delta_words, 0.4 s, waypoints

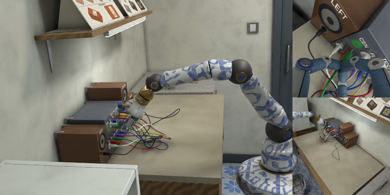R -152 545 1327, -62 77 14, -6 -22 97, 1, tips 0 -9 133, 6 3 130, -7 7 134. Base. Camera 687, -3 30 95, 100 8 0

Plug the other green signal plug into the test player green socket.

R left 12 down 1 away 4 tipaway 0 close 1t500507495i495497497m510492492 B500500500
